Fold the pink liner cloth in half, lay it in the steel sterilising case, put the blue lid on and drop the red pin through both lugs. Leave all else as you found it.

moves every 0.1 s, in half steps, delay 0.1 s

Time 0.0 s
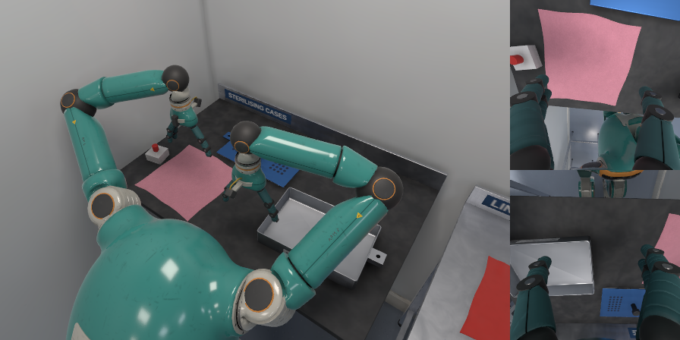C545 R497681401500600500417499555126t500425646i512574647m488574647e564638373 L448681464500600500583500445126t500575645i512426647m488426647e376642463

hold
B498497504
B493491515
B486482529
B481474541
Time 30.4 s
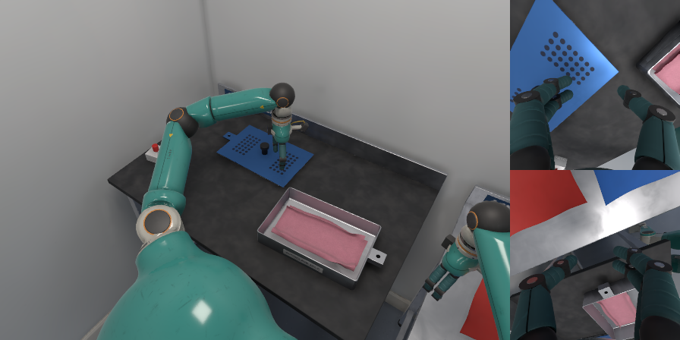C545 R607690347499600500415500447052t500465646i512534646m488534647e598657278 L519697465500600500502500400066t500542646i512459647m488459647e448657458

R510496511 L476500559502538499500
R510496511 L476500559503538501500
R509498509 L476500559501538502500
R509498509 L478500558500538500500
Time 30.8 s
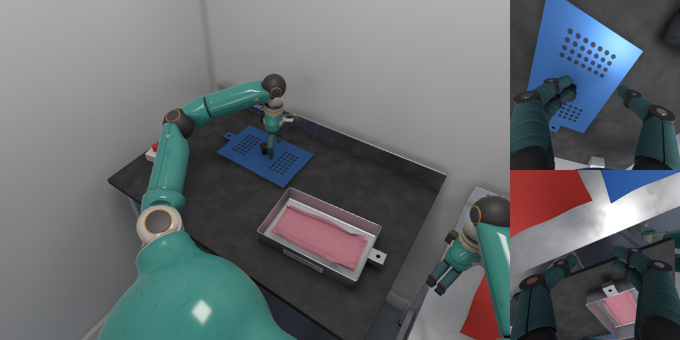C545 R609689350499600500415500447052t500465646i512534646m488534647e598657281 L514697478500600500474500403066t500542646i512459647m488459647e445658459

R508498507 L477502561502538499500
R506498508e498492505 L477508556503538501500
R505498506 L480518546501536502500
R504498504 L488526533500532500500
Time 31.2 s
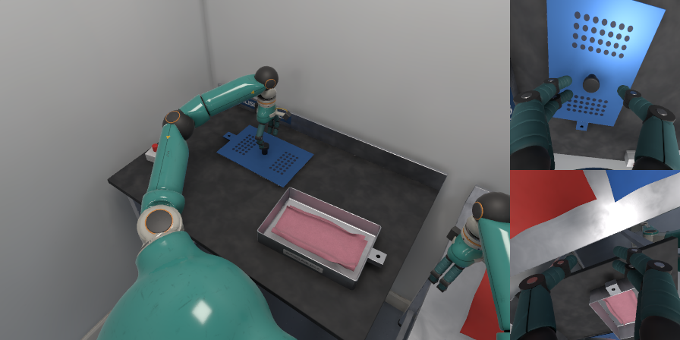C545 R611689351499600500415500447052t500465646i512534646m488534647e599657283 L509698490500600500448500415066t500542646i512459647m488459647e444660459

R504500503 L494520519500520500500
hold
hold
hold
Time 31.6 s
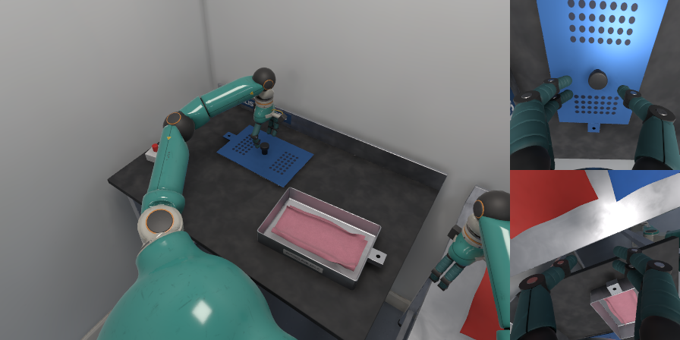C545 R612688352499600500415500447052t500465646i512534646m488534647e599656283 L508701493500600499438499421066t500542646i512459647m488459647e444662460

L499512494502500499500t500492500i500508500m500508500e488496499
L496528488t500488500i500512500m500512500
L497538490t500488500i500512500m500512500
L500542496t500488500i500512500m500512500
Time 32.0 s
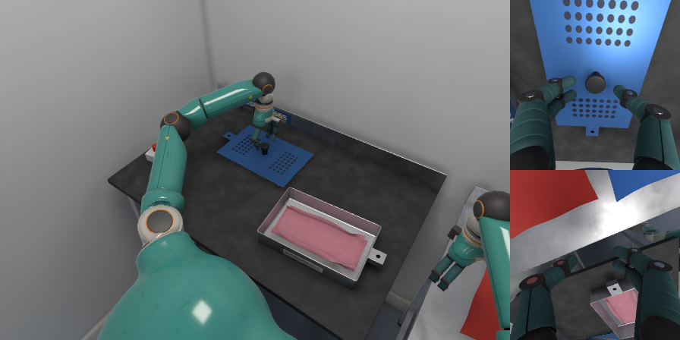C545 R612688352499600500415500447052t500465646i512534646m488534647e599656283 L507705492500600501438500422050t500534646i512467647m488467647e442662460

L499538498t500488500i500513500m500512500
L499528498t500488500i500513500m500512500
L500518500t500489500i500512500m500512500
L500510500t500492497i500507498m500506498
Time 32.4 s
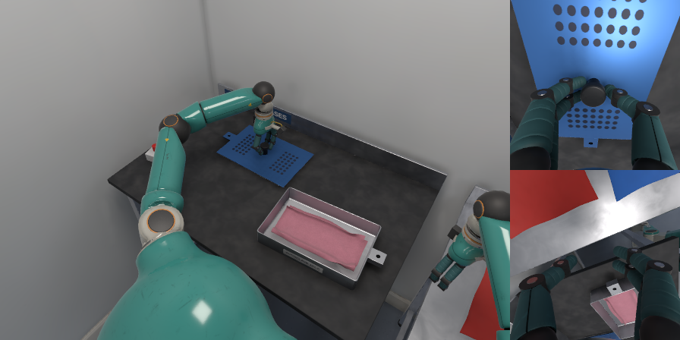C545 R612688352499600500415500447052t500465646i512534646m488534647e599656283 L507712491500600500438500421022t500520646i512481647m488481647e440664460

Lt500497500i500504500m500503500
Lt500492497i500506498m500506498
L500500500t500483493i500514495m500514495
Lt500473486i500521490m500521491
Lt500475487i500520491
Lt500477488i500518492m500518492
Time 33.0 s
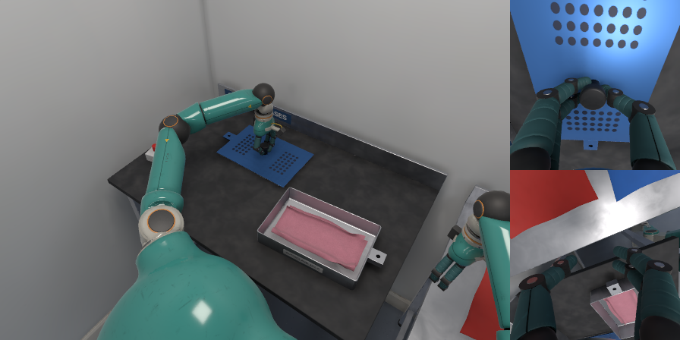C545 R612688352499600500415500447052t500465646i512534646m488534647e599656283 L507713491500600501438501421011t500514645i512487646m488486646e440665461

Lt500479490i500517493m500517493
Lt500480490i500516493m500516493
hold
Lt500481491i500515494m500516494
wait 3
Lm500515494
hold
Lt500482492
hold
hold
L500472500
L502442499
L506414490
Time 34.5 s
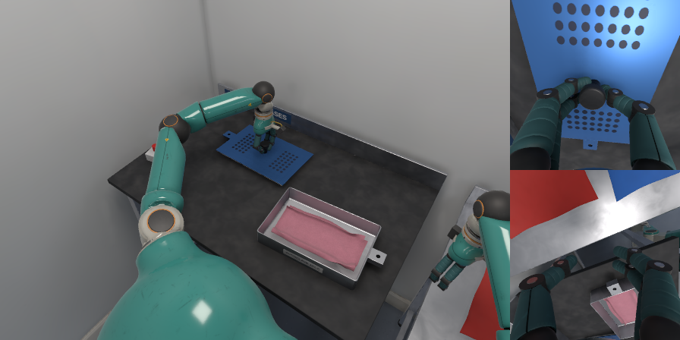C545 R612688352499600500415500447052t500465646i512534646m488534647e599656283 L507710492500600501438501421011t500515645i512487646m488485646e440664460

L508406480t500483492i500513494m500514494
R500500500 L513428464500490500500
L519462453500480500500t500484493
L518488455500472500500i500513495
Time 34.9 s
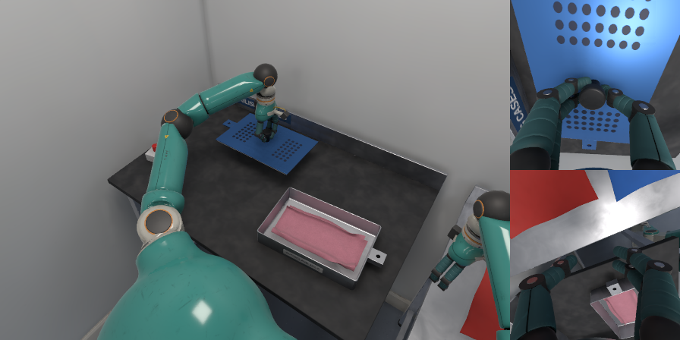C545 R612688352499600500415500447052t500465646i512534646m488534647e599656283 L510694486500600500442501419011t500514645i512487646m488485646e443659459

L513496464500466500500
L511500468500462500500e501488497
L513498469500462500500e503488496
L512498470499462498500
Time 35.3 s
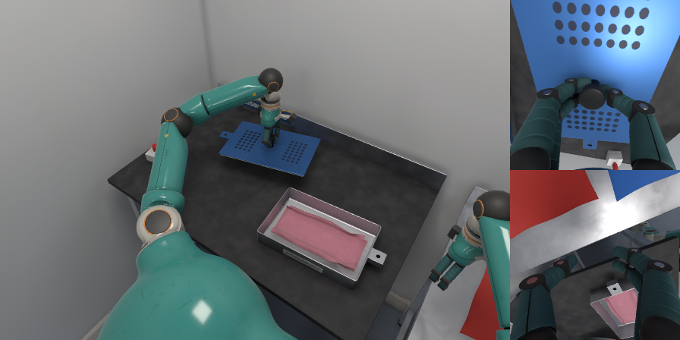C545 R612688352499600500415500447052t500465646i512534646m488534647e599656283 L513693478500600501464501407011t500515645i512487646m488485646e444657459

L512500470499462498500
L512498470500464500500
L513498469500464500500
L512498470500462500500
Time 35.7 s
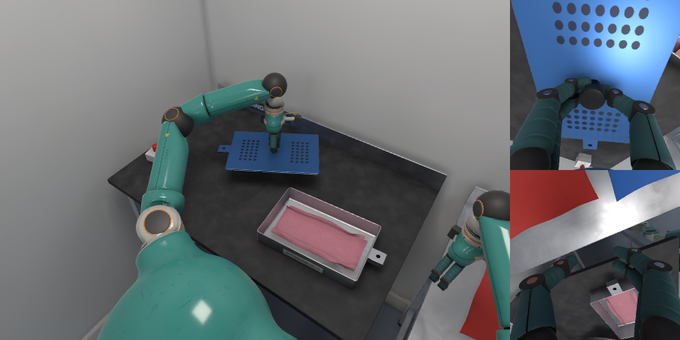C545 R612688352499600500415500447052t500465646i512534646m488534647e599656283 L515693472500600501491501400011t500515645i512487646m488485646e445656458

L512498470500462500500
L512498470500464500500
L512498467500464500500
L512498467500462500500
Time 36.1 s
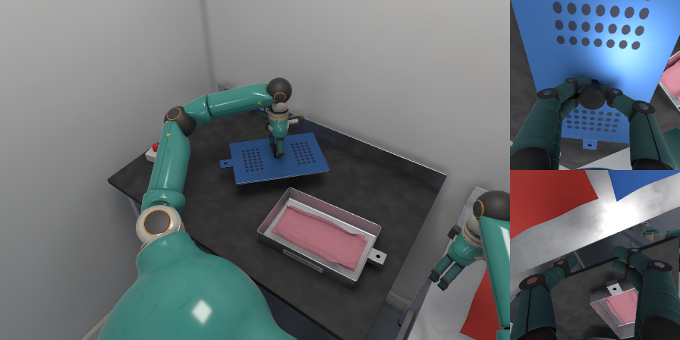C545 R612688352499600500415500447052t500465646i512534646m488534647e599656283 L518694465500600501519501402011t500515645i512487646m488485646e446656458

L512498470500462500500
L512500471500462500500
L512500470500462500500
L512498470500462500500e509490496
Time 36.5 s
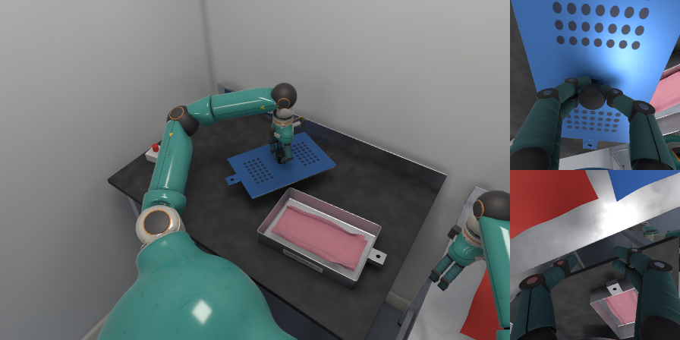C545 R612688352499600500415500447052t500465646i512534646m488534647e599656283 L520694459499600502546502411011t500515645i512487646m488485646e449655458

L512496470500462500500e508484494
L512496470500464500500e511488495
L513498469500464500500
L513500469500462500500
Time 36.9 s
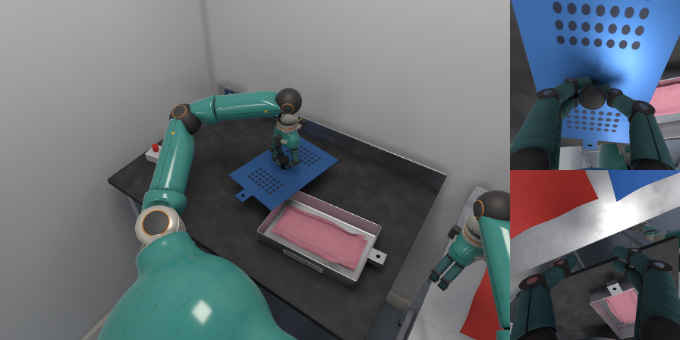C545 R612688352499600500415500447052t500465646i512534646m488534647e599656283 L523694452499600502568502427011t500515645i512487646m488485646e451653457

L512500470500462500500
L511498468500462500500
L512498470500464500500
L512498470500464500500
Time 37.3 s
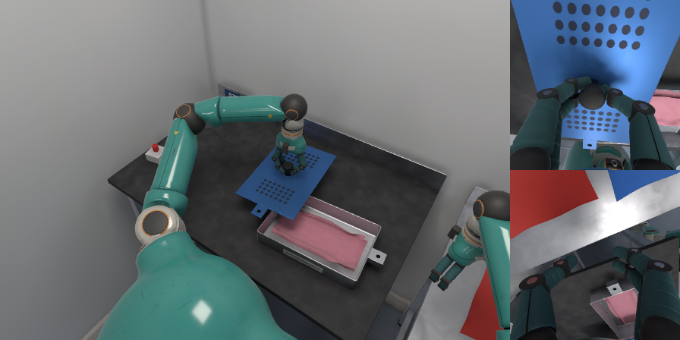C545 R612688352499600500415500447052t500465646i512534646m488534647e599656283 L526694445498600501586502449011t500515645i512487646m488485646e454652456

L512498470500462500500
L512498470500462500500
L512498470500462500500
L512498470500464500500
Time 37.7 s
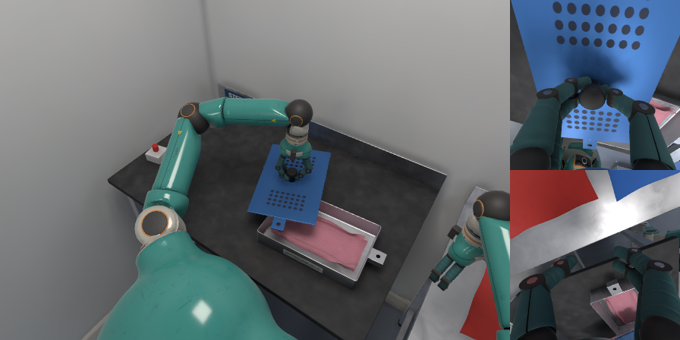C545 R612688352499600500415500447052t500465646i512534646m488534647e599656283 L528694439498600501597503475011t500515645i512487646m488485646e458650455

L512498470500464500500e513486491
L512498470498462501500
L512498470498462501500
L513498469500462500500
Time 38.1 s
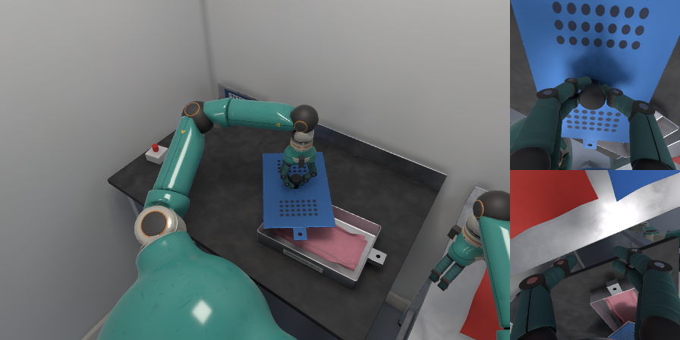C545 R612688352499600500415500447052t500465646i512534646m488534647e599656283 L531694432497600500600503503011t500515645i512487646m488485646e461648453

L512498470500464500500
L512500470500464500500
L512498470500462500500
L512498470498462501500
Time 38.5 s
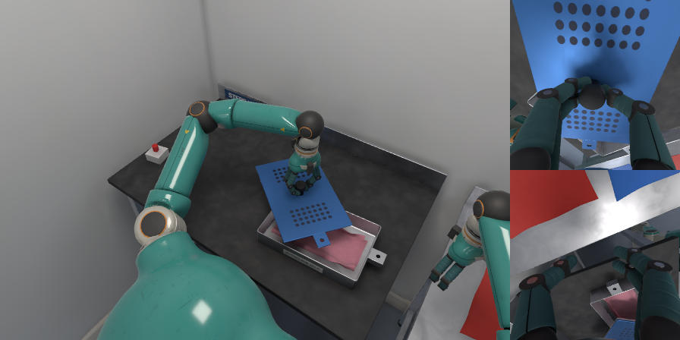C545 R612688352499600500415500447052t500465646i512534646m488534647e599656283 L533695426497600500595503530011t500515645i512487646m488485646e465647451

L512498470498462501500
L512498470500462500500
L512498470500462500500e515484486
L512498470500462500500e515484486
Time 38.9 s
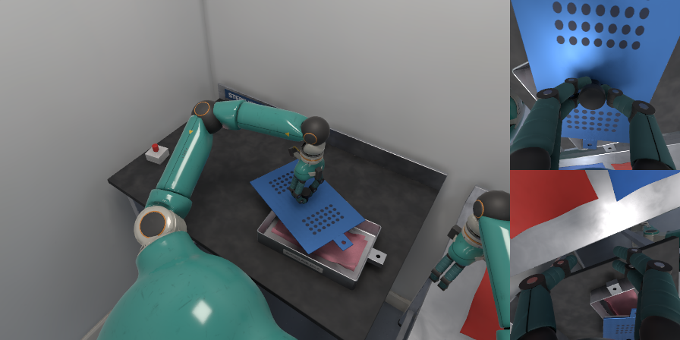C545 R612688352499600500415500447052t500465646i512534646m488534647e599656283 L536694419497600499583503555011t500515645i512487646m488485646e469645449

L512498470500464500500e518488487
L512498470498464501500e516490487
L513498469497464499500e515488486
L517498458499470498500
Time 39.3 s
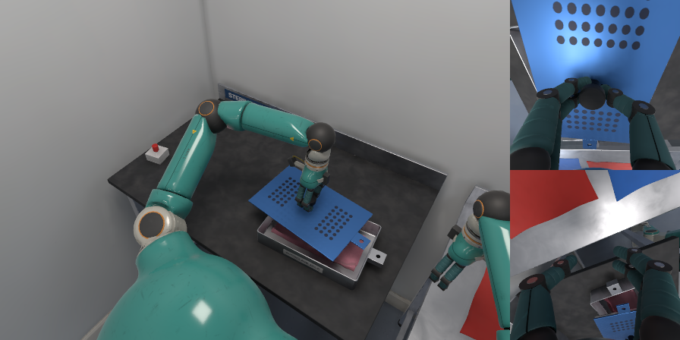C545 R612689352499600500415500447052t500465646i512534646m488534647e599656283 L538695413497600497565504576011t500515645i512487646m488485646e472642446

L521498447500478500500
L522500442
L521500447
L512498467
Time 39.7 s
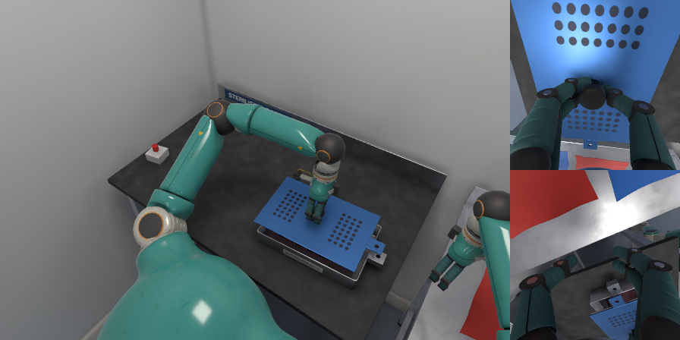C545 R612688352499600500415500447052t500465646i512534646m488534647e599656283 L543695402498600497554504584011t500515645i512487646m488485646e479640441

L504498487
hold
Lt500485494
L499498503
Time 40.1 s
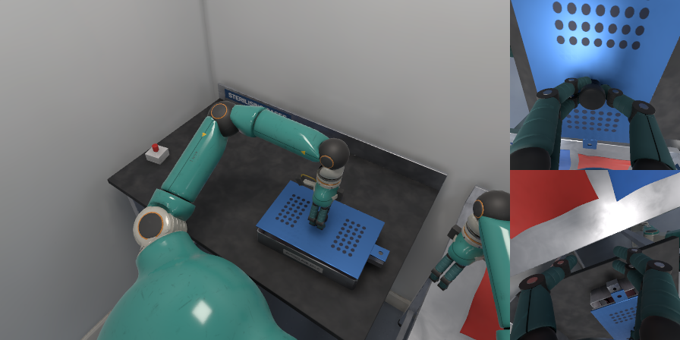C545 R612688352499600500415500447052t500465646i512534646m488534647e599656283 L544695399498600497554504584011t500515645i512487646m488485646e481639439

L499504507499498498500
L500510509497498499500
L500514509497498499500
L500514504t500486494i500512495
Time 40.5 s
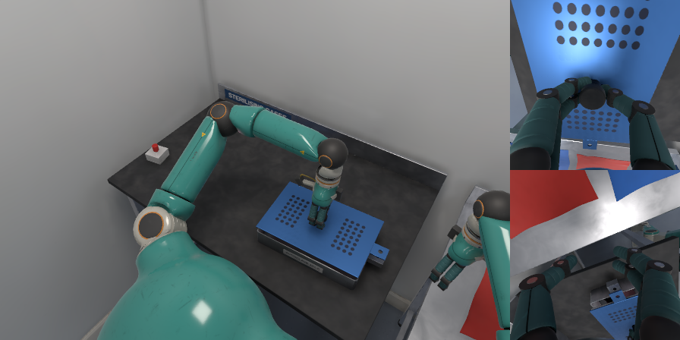C545 R612688352499600500415500447052t500465646i512534646m488534647e599656283 L544697400499600496554504584012t500515645i512487646m488485646e481640440

L500514500m500513494
L500512500
L500510500
L500508500
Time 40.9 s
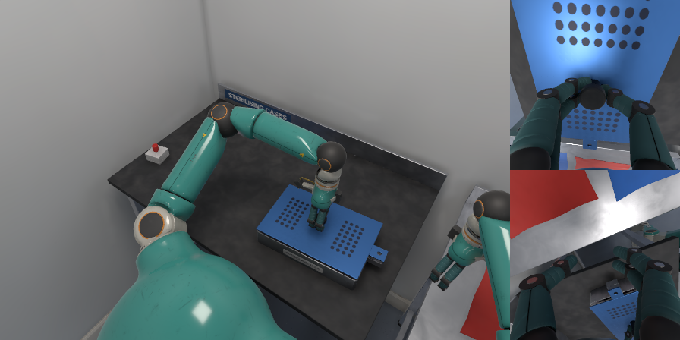C545 R612688352499600500415500447052t500465646i512534646m488534647e599656283 L544700400499600496553504585012t500515645i512487646m488485646e481642441

L500508500
L500508500
L500506500
L499502498
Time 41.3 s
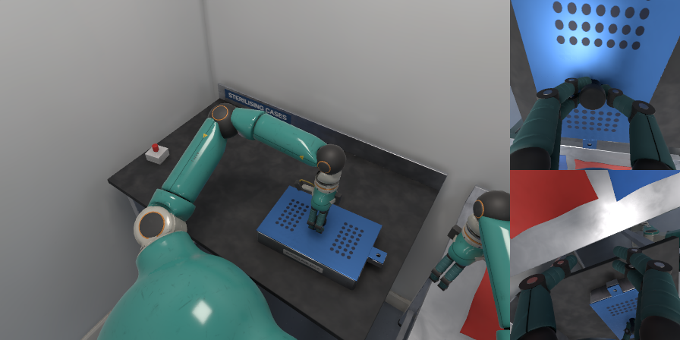C545 R612688352499600500415500447052t500465646i512534646m488534647e599656283 L544702401499600496553504585012t500515645i512487646m488485646e481643442

hold
Lt500485494m500514495
L500502500
hold
L500504500t500488495i500510496m500511496
L500502500t500496499i500503499m500504499
Lt500501500i500499500m500499500
Lt500502500i500498500m500498500
Lt500503500i500497500m500497500
Lt500504500i500496500m500496500
L500500500t500512500i500486500m500487500
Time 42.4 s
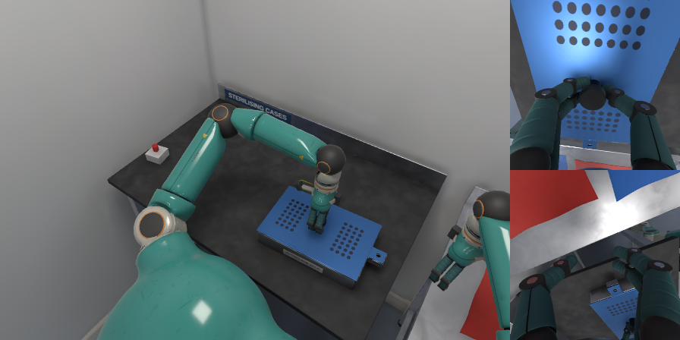C545 R612688352499600500415500447052t500465646i512534646m488534647e599656283 L544702400499600495553504585017t500518645i512484647m488483647e481643442

Lt500516500i500482500m500484500
hold
Li500492500
L500494500t500503500
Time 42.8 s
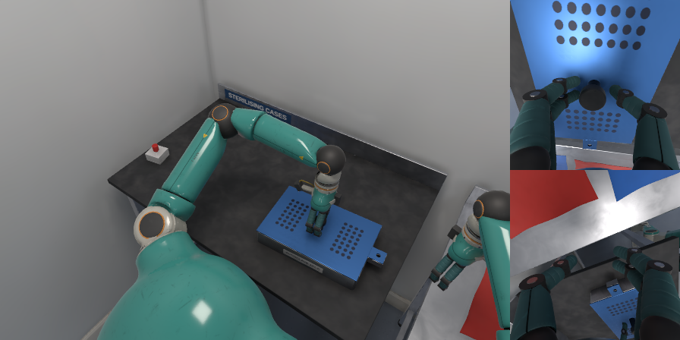C545 R612688352499600500415500447052t500465646i512534646m488534647e599656283 L544702400499600496553504584046t500532645i512469647m488469647e481643442

L500470500
L494446505
L465442524e458474510
L436454546e428480527
